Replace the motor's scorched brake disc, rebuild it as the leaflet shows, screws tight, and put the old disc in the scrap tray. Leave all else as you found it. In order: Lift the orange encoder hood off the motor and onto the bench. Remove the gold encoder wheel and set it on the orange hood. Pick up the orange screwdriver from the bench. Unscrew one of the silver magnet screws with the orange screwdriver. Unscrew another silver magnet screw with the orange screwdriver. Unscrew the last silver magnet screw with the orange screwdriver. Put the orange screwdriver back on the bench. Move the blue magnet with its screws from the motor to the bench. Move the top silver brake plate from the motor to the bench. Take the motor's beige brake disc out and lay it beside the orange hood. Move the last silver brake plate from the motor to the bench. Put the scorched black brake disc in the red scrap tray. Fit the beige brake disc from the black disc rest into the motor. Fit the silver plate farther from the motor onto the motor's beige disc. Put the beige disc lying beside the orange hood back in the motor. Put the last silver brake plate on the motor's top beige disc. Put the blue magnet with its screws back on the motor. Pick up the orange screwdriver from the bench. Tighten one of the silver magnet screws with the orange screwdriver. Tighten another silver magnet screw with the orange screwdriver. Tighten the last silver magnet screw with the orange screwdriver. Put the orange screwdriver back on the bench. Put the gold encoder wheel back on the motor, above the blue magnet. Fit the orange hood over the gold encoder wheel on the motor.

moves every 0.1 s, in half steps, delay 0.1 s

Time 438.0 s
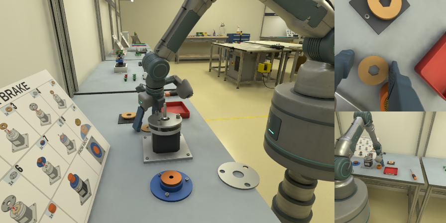C522 R486591439493596527578489561073e554457425

R502452502502498498500
R491426498502496498500
R473410489504492497500
R455404478507484495500
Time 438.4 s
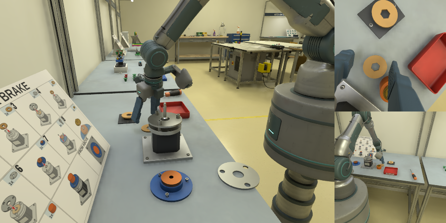C522 R483577438493596529576487564073e559451425

R444408466511476492500
R446410452514468489500
R461418436518458486500
R488432417524446485500
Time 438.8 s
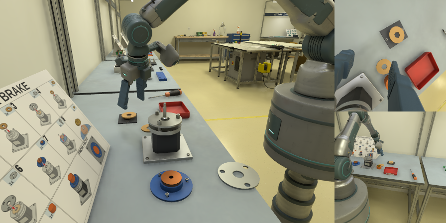C522 R472558428493593536557474578073e559451417

R510446404529436484500
R527458397533432483500
R537466397533432483500
R542470400534432485500
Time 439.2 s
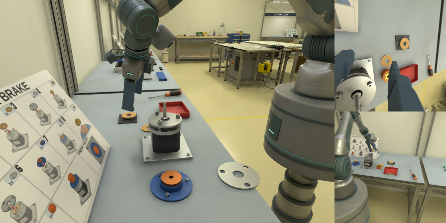C522 R477549406482584552510449586073e566448402

R549480407535434489500
R564504420533442491500
R577528438527452493500
R586550463522462496500
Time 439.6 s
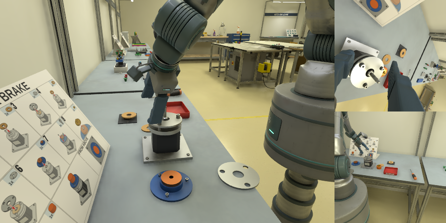C522 R490549388463572559471431566073e577443390

R586560483516472497500
R575562497510480498500
R551554508506488497500
R516538519
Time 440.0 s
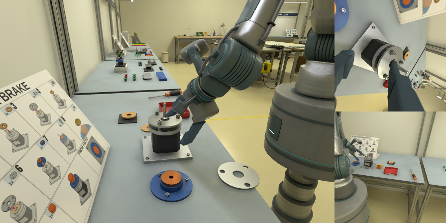C522 R505563386454567559460426553073e581444384

R493520526
R487508525500500500500
R491498518
R494496513
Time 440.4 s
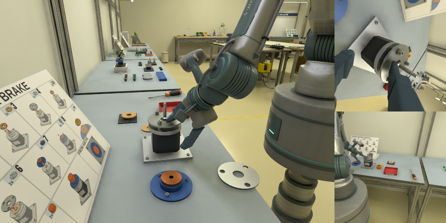C522 R503566390454567559459426553073e578445385

R496494509502500502500
R499490504507500507500
R502484500513500512500
R504484497519500515500
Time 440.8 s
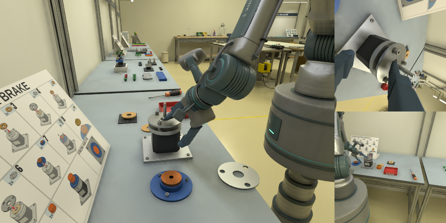C522 R502564391452562562462421549073e578446384

R504486499519500515500
R504492497514500511500
R504494499507500507500
hold
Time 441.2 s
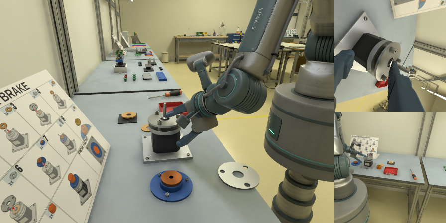C522 R502563390447551568469414540073e577450379

hold
hold
R504498501500500500460
R504498501500500500460
R502496502500500500460
